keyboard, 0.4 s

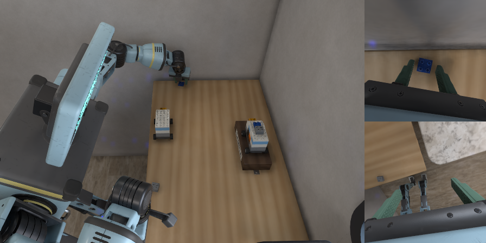R -107 771 295, 0 100 0, -6 0 -100, 110. L -4 1040 1248, 8 94 32, 98 -1 -22, 48. Base. Camera 1066, 0 74 67, 100 0 0

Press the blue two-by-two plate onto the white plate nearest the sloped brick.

L> f8
